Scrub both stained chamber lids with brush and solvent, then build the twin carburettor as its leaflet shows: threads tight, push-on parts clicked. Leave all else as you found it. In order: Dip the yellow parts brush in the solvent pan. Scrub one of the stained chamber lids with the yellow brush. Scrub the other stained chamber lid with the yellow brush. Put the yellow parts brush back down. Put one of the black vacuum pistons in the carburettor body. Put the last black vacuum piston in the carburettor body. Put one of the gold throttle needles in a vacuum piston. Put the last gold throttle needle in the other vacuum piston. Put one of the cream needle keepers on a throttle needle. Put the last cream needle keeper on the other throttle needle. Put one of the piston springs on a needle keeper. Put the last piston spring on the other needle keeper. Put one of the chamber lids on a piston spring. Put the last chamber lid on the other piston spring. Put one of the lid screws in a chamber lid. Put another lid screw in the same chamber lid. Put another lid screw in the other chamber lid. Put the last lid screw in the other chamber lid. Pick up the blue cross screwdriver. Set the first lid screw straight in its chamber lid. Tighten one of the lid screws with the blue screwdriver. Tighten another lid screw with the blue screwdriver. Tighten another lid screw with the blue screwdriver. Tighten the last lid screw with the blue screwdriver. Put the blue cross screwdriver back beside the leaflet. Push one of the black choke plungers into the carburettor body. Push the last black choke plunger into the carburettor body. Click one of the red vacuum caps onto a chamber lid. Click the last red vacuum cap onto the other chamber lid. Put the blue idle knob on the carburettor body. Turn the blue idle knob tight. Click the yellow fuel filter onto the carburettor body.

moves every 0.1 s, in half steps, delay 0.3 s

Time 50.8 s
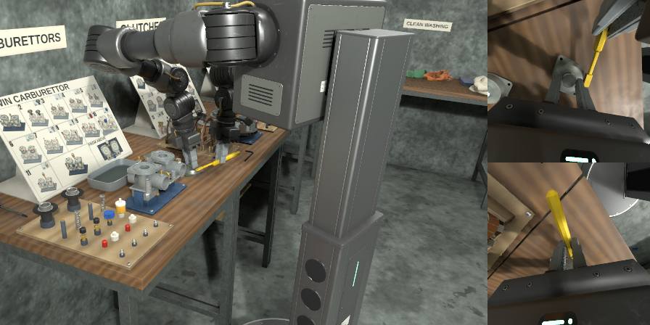C524 R490638565492599493564500423013e521541618 L467639557517598514563501423027e418542507

R491502495
R514498515
R529494527
R525496522
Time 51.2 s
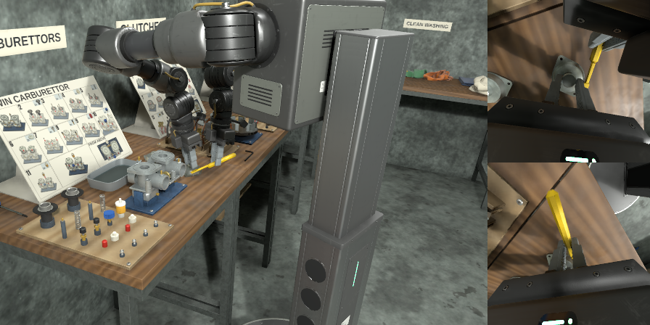C524 R486639561492599493564500423013e518542614 L467639556517598514563500423027e418542507

R506500508
R484504489
R469506476
R474506482
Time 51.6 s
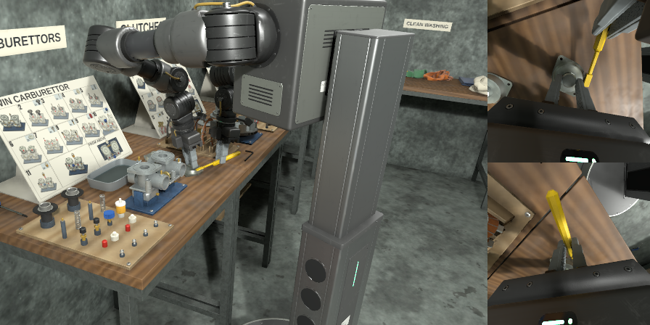C524 R491638565492599493564500423013e521542618 L467639557517598514563500423027e418542507

R491502495
R514496515
R529494527
R525496522
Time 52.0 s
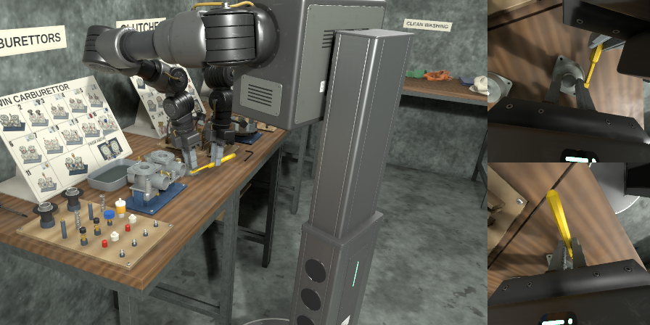C524 R486639561492599493564500423013e518543614 L467639556517598514563501423027e418542507

R508500509
R484504489
R469506476e471502471
R474504482e476498476
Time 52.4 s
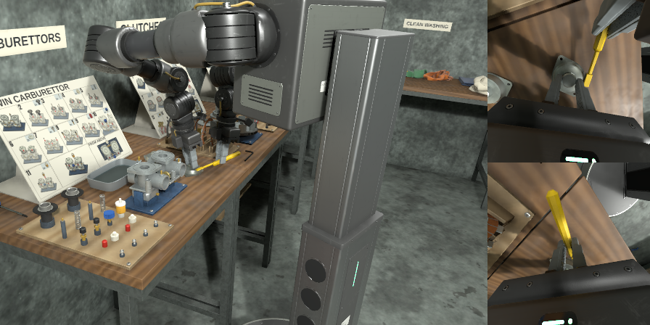C524 R491638565492599493564500423013e522542618 L467639557517598514563500423027e418542507

hold
R506500508
R514498515
hold
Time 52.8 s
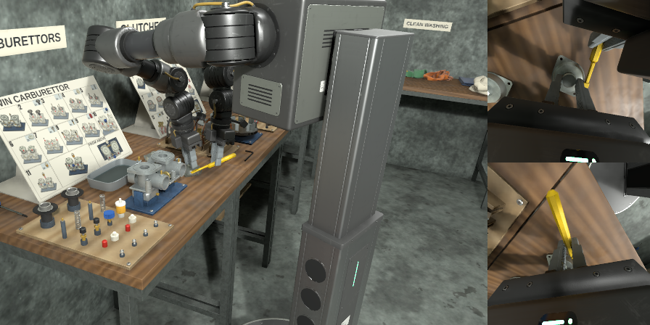C524 R486639561492599493564500423013e518542614 L467639556517598514563500423027e418542507

R505498506
hold
R499500502
hold
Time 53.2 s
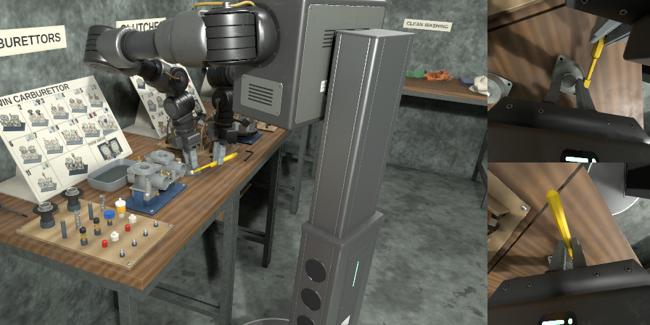C524 R488639563492599493564500423013e520542616 L467639557517598514563500423027e418542507

R493502496
R486504490
R486504492
R494502498
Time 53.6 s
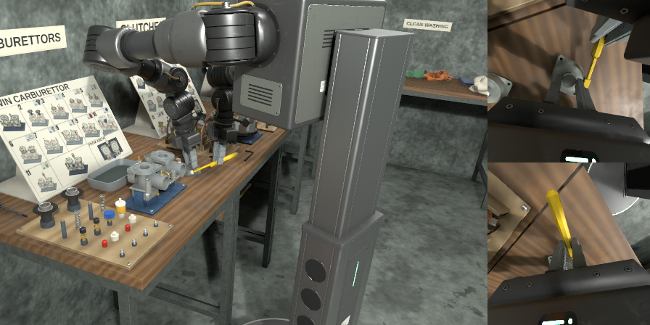C524 R488639563492599493564500423013e519542616 L467639557517598514563500423027e418542507

R513498514
R528494527
R524494524
R508500509
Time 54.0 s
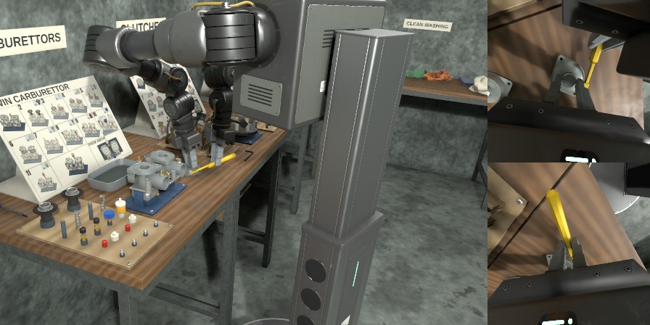C524 R487639562492599493564500423013e519542615 L467639557517597515563501423027e419542507

R484504489
R469508476
R475506480
R491502495
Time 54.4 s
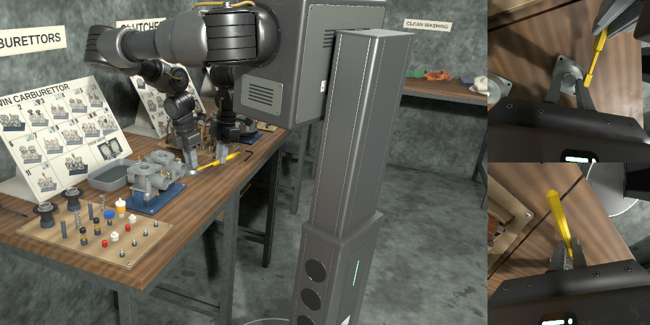C524 R490638564492599493564499423013e521542617 L467639557517598514563501423027e418542507

R514498515
R528494527e520490523
R525494522e515486519
R506498508
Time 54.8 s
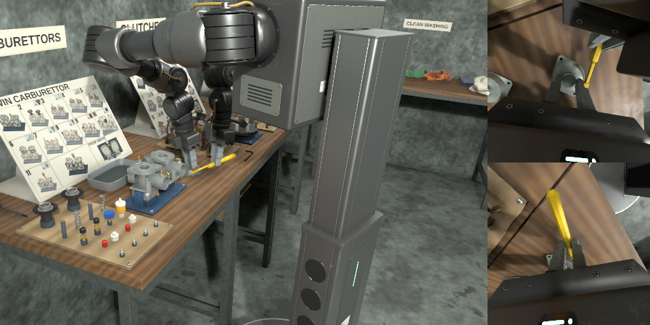C524 R487639562492599493564500423013e519543615 L467639557517597514563501423027e418542507

R484504489
R469508476
R475506480
R491502495
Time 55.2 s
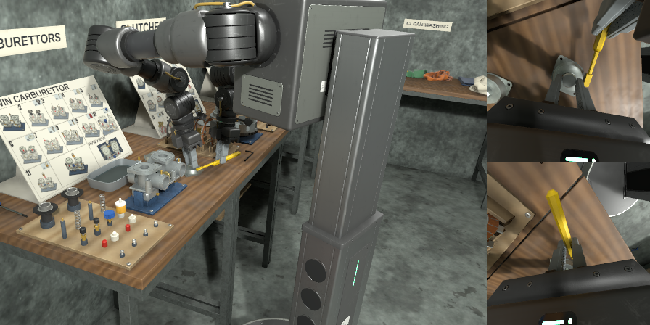C524 R490638564492599493564500423013e520541617 L467639557517598514563501423027e418542507

R514498515
R528494527
R525496522
R508500509
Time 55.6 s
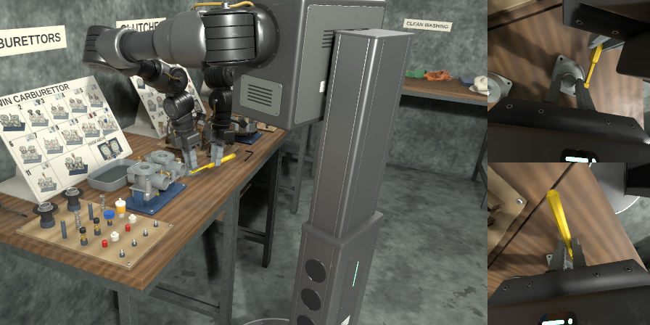C524 R487639562492599493564500423013e519542615 L467639557517597514563501423027e418542507

R484504489
R469506476
R475506480
R491502495
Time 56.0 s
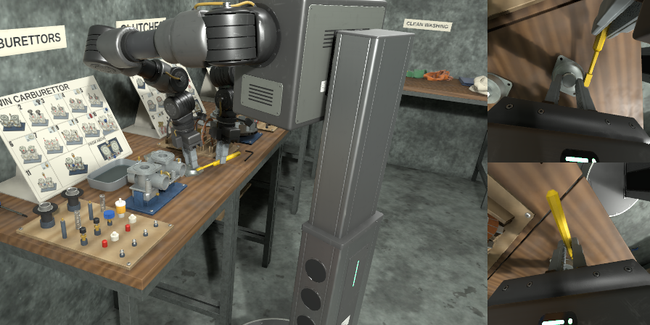C524 R490639564492599493564500423013e521542617 L467639557517598514563500423027e418542507

R514498515
R528494527
R523496521
R506498508
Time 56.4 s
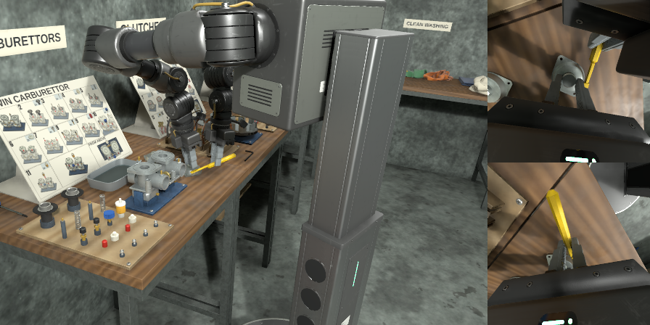C524 R487639562492599493564500423013e519543616 L467639557517597515563501423027e418542507

R484504489
R469506476e469498470
R474506482e476500476
R489502495
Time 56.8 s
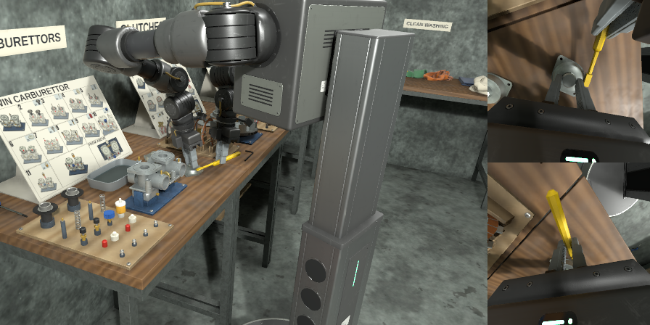C524 R490639564492599493564500423013e521542617 L467639557517598514563500423027e418542507

R506500508
R514498515
R511498512
R505500506
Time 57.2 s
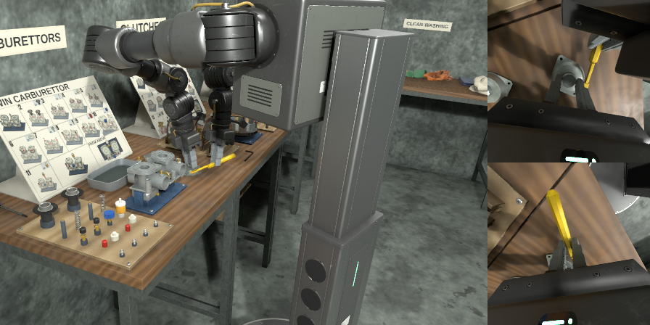C524 R487639562492599493564500423013e518542615 L467639557517597515563501423027e418542507

hold
hold
R493502496
R486504490
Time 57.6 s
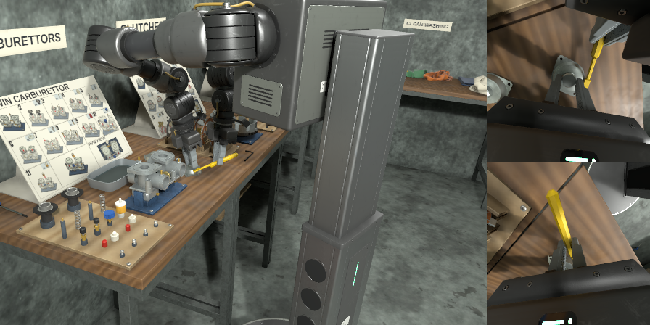C524 R488639563492599493564500423013e520542616 L467639557517597515563501423027e418542507

R486504492
R494500498
R513498514
R528494525
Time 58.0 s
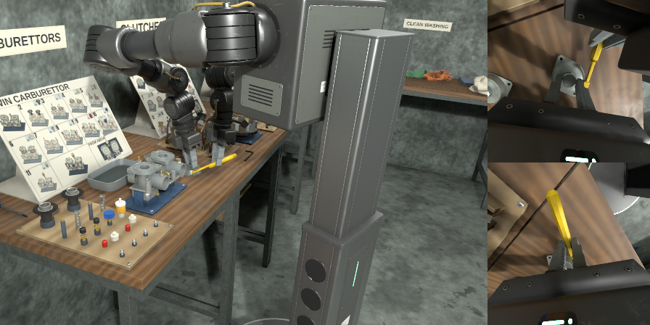C524 R487639562492599493564500423013e518543614 L467639557517598514563501422027e418542507

R525496522
R508500509
R484504489
R469506476
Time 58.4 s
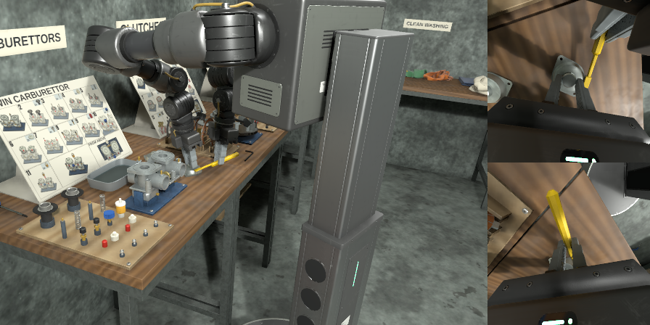C524 R490638565492599493564500423013e522542618 L467639557517598514563500423027e418542507

R473506479
R491502495
R514498515e509492511
R529494527e520488523
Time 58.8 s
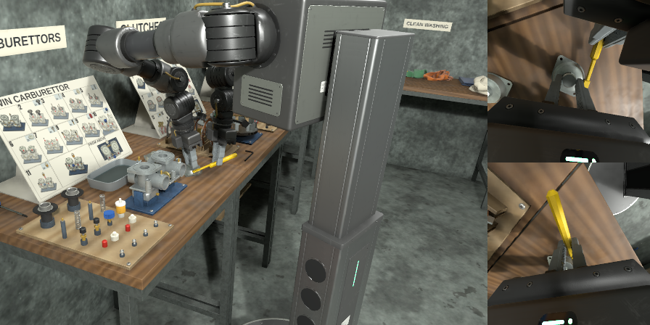C524 R487639561492599493564500423013e518543614 L467639556517598514563500422027e418542507

R525496522
R508500509
R484504489
R469506476
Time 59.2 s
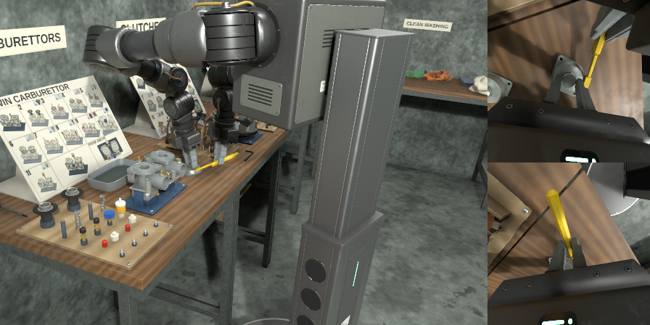C524 R490638565492599493564500423013e521542618 L467639557517598514563500423027e418542507

R475506480
R489502495
R506500508
R514498515
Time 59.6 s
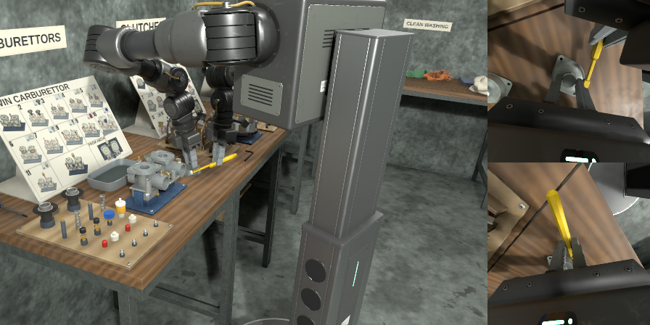C524 R487639562492599493564500423013e518543614 L467639557517597514563500422027e418542507

R513498512
hold
hold
hold
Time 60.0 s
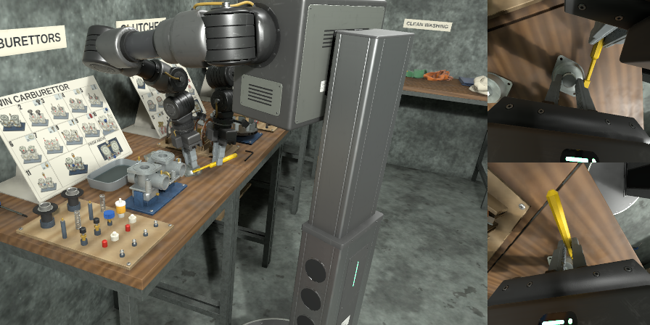C524 R488639563492599493564500423013e520543616 L467639557517598514563500423027e418542507

R512496503 L501500498500500500519
R522492504 L501498498
R518494501 L496480493501500498500
R510494503 L490460478501498498500
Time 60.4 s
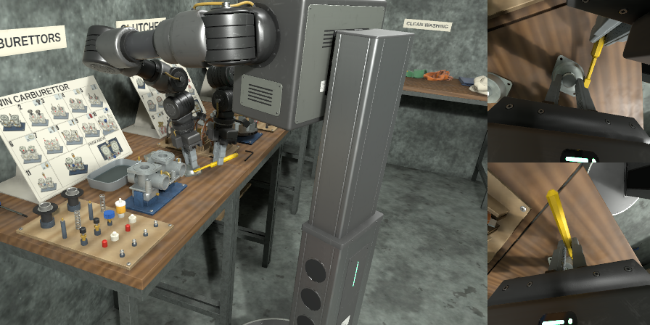C524 R489639563492599493563500423013e520542617 L467639556517597514563500422031e418542507

R521486508 L481438459503496497500e463452454
R532472511 L471428442504494495500e456442435
R529458494497500503500 L468422432504492495500
R516444467493498508500e498464506 L467420428504492495500
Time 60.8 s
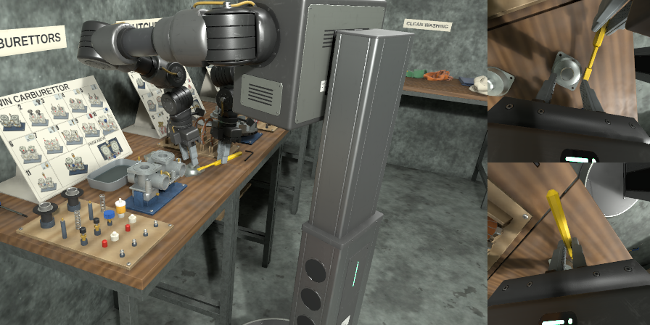C524 R493637565492599494563500422013e522541619 L465631552518597516564500424046e414536502

R509424442490498512500e483450493 L466422423504494495500
R507408425488498511500 L463424420504494495500
R509402419488498511500 L462426422506494495500
R510408424488498511500 L467432428504494495500
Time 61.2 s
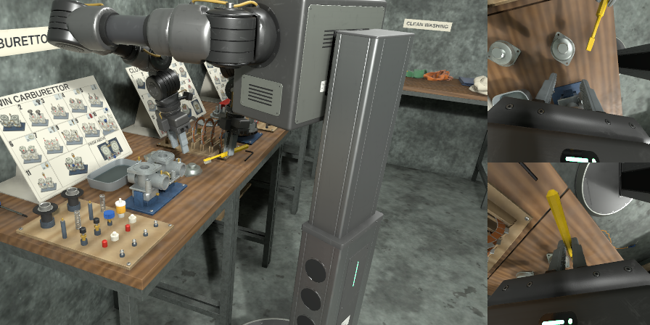C524 R497625559486599490564501423013e522533620 L458615537521596520568500427046e405524483

R508422438491498510500 L474444440504494495500
R507442456491498508500 L481460459503496497500
R504470478 L489478480501498498500
R502490494
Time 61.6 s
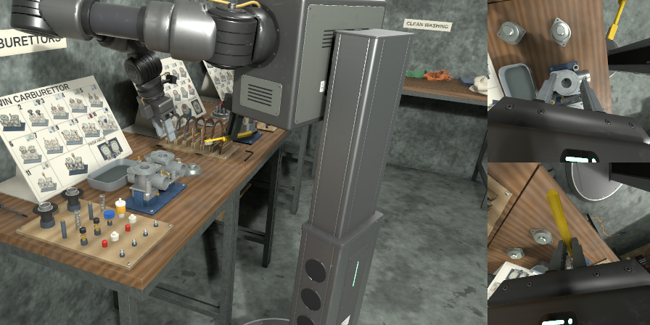C524 R499606544478596482564500424013e515520614 L451601522523594524572501430046e401516459

L499500502
hold
B500500501
B500500508
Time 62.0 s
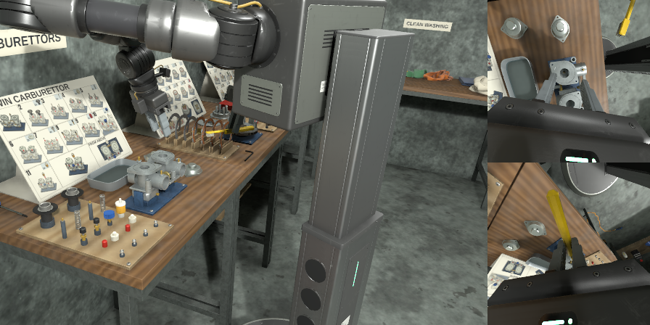C524 R499602541477595480565500424013e514517613 L450598520523594525572500431046e401514454

B500500521
R499500498 B500500535
B500500549
L497500495 B500500560
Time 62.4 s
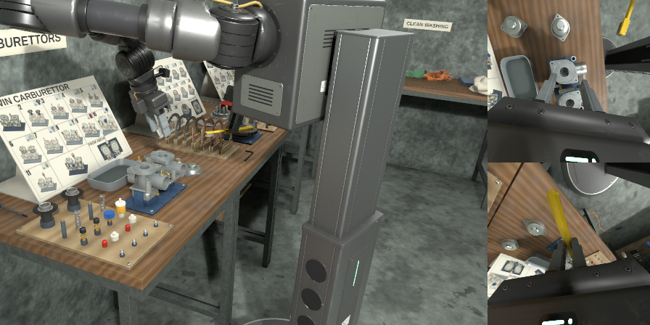C524 R498602540477595479567500426013e511517612 L449598517523594525574500433046e402514450

B500500567
L501500496500498500500 B500500571
B500500574
B500500573
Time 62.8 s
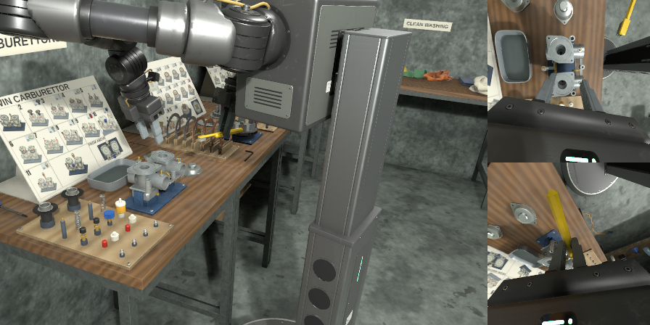C524 R490602529481595476578500438013e491517603 L446598499518594529584500446046e411514425

B500500568
B500500560
B500500549
B500500535
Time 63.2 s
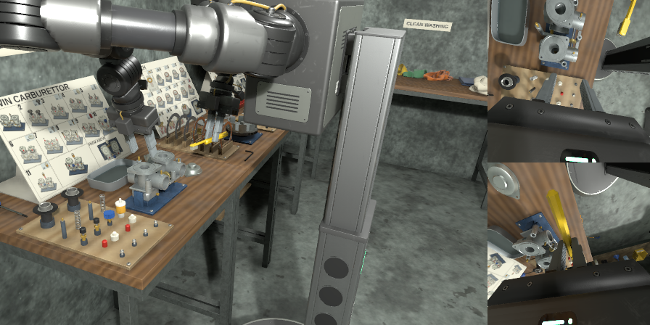C524 R484602515487595472590500456013e468517587 L447598475511594532594500467046e429514396

B500500522
L501500504
R501500504 L498500506500502500500
hold
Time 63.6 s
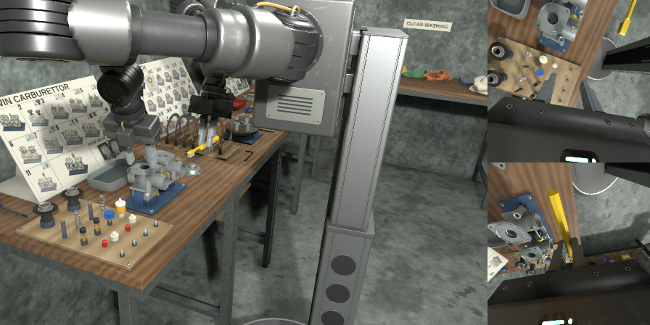C524 R481602506490595471594500467013e458517576 L449598463508594533597500478046e440514382

hold
hold
R502528499
R502558501
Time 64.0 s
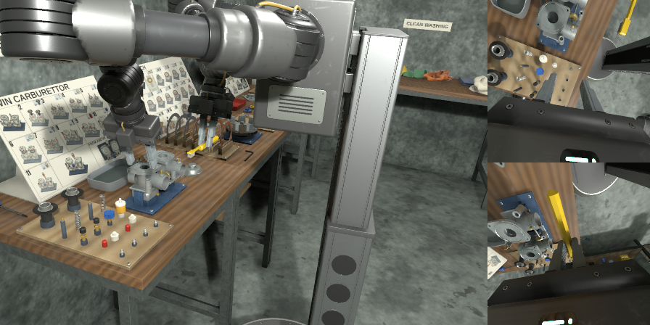C524 R481602507490595471594500467013e458517576 L449598464508594533597500477046e440514382

R501588502
R501606502
R502614501
R504610499499502502500e528608519
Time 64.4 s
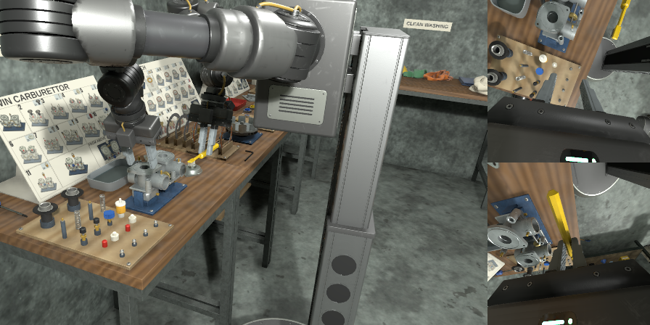C524 R482613507490595471594499467013e458529577 L449598463508594533597500477046e440514382

R504592501
R502572501
R500552500
R500538500
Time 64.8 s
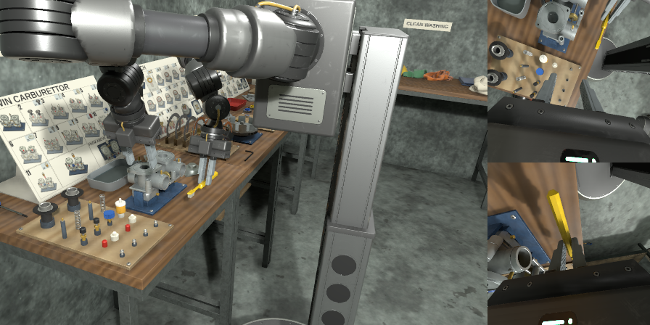C524 R482635507490595471594500466013e463552581 L449598464508594533597500477046e440514382

R500520500
hold
hold
hold
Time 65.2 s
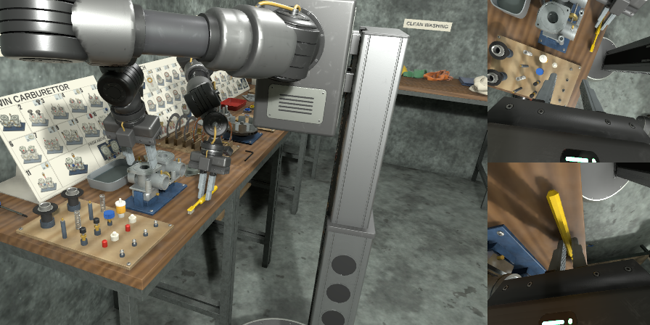C524 R482644507490595472594500466013e466559582 L449598464508594533597500477046e440514382

R500502500498500501515 L476510510496502501486
R500498500 L458520517491504504500
R499480502 L467516513491504502500
R498460508 L483508509496502501500
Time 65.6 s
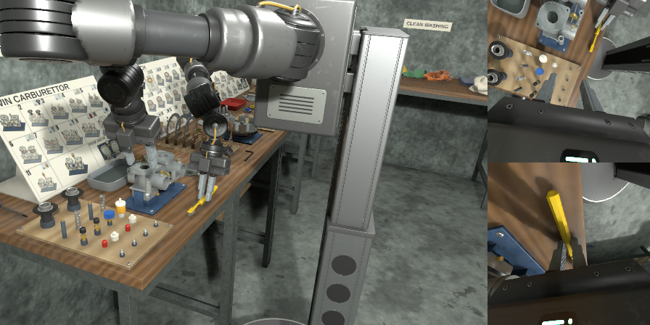C524 R482644507490596472594500466018e466559582 L448599464508594532597500476042e439514384

R497444524498498499500 L463518514493502502500
R493436544498496499500 L428534525486504504500
R486430571498496499500e507426581 L406544537482506505500
R481428592498494499500e522418602 L400546544482508505500e465508598
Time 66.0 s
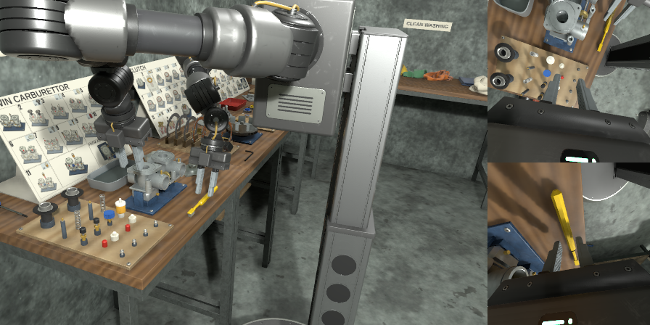C524 R482637509489595471594500467028e465554585 L440602467507596527597500474032e436515391

R479426600498494499500 L400546542483508508500e473510600
R483426599498494499500 L403544538483506508500e477512606
R485428596499494502500 L409542534483506508500
R482430597499494502500 L409540534483506508500
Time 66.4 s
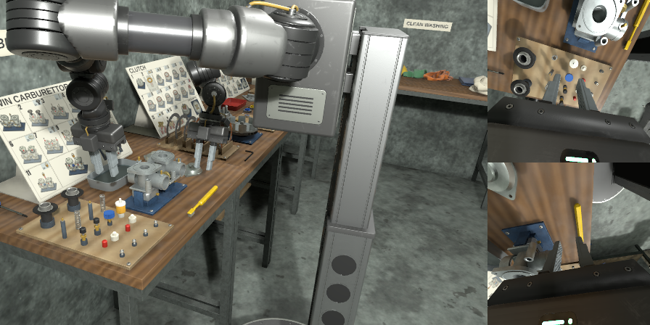C524 R478622527491595469595500470028e470537605 L420612475505599514595499469032e429518411

R481434599498494499500 L425534528487506509500
R480436598498494499500 L445526524490504507500
R485446581498496499500 L469514512
R489462557500496500500
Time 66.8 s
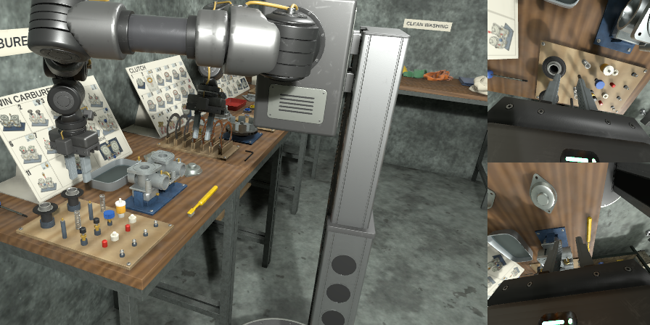C524 R475607547491594468597500474028e487523628 L402621482502600503594499465032e426522432

R493478529
hold
R498500499
L498500501
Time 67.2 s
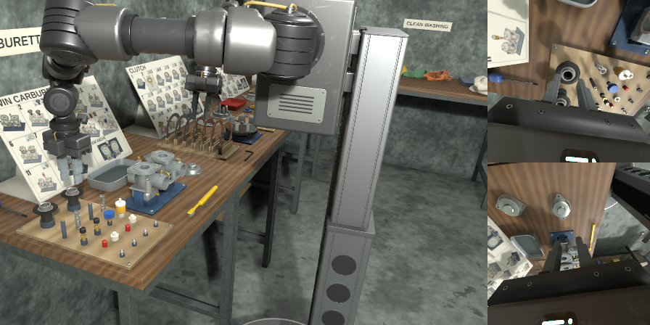C524 R472598561492594467597500477028e501517638 L398622483500600500593500464032e426523437

hold
hold
L500514500
L498528499
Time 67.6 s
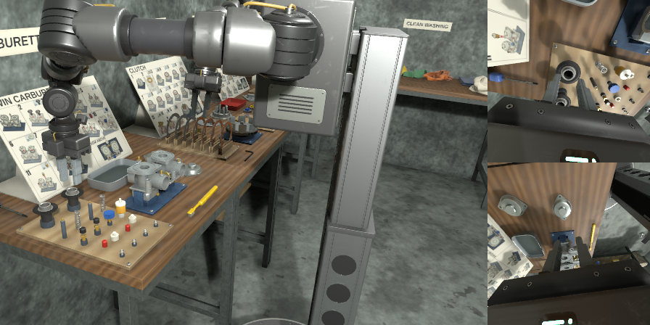C524 R472598561492594467597500477028e501517638 L398622483500600500593500464032e426523437

L500532500
L500528500500502500500
L500526500
L500522500
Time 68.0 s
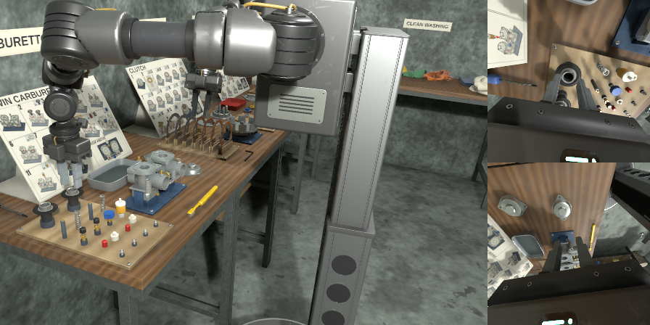C524 R472598561492594467597500477028e501517638 L398627483500600500593500464032e427527438

L502512501
hold
hold
L501506498500500500468
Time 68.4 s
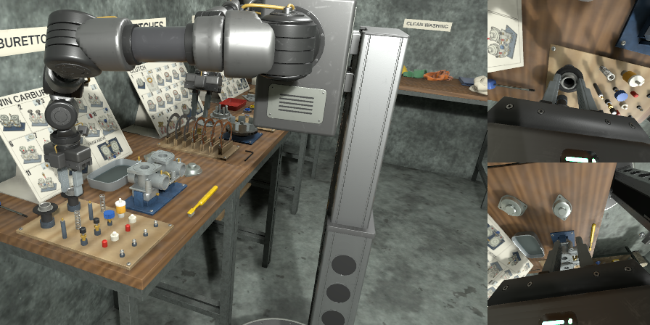C524 R472598561492594467597500477028e501517638 L398631483500600500593500464032e427529439

hold
hold
hold
L500502500
L500482500
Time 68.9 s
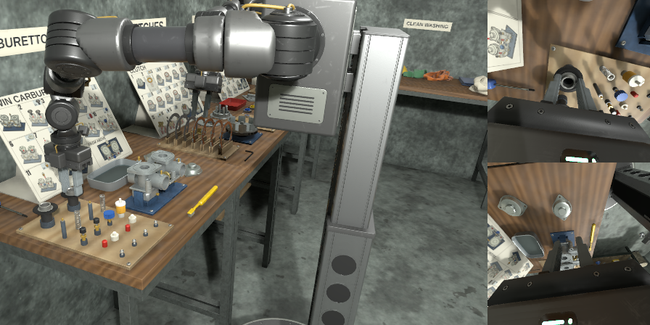C524 R472598561492594467597500477028e501517638 L398631483499600500593501463025e427529439

L502460501
L515442504
L532438511e499450489
L558432521
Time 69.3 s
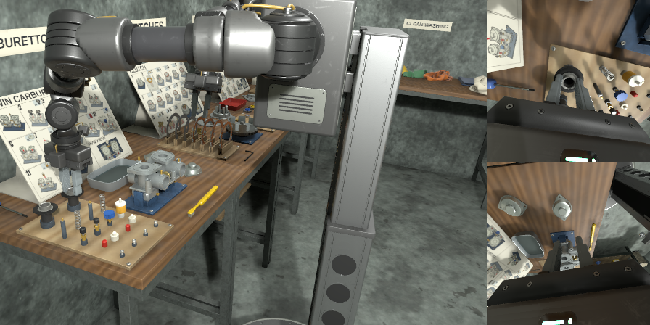C524 R472598561492594467597500477028e501517638 L397628483499600500593501464025e427527438

L581428530
L594432534499500498500
L599434537
L603442539e508458523
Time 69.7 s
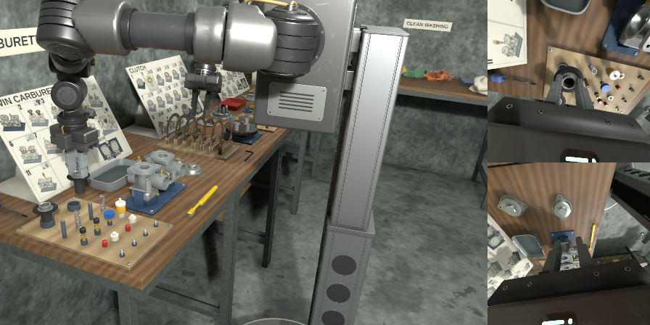C524 R472598561492594467597500477028e500517638 L406615487499600501593501464025e427516435

L603450539e513444539
L598468535e514454546
L581486530e510478545
L551512519
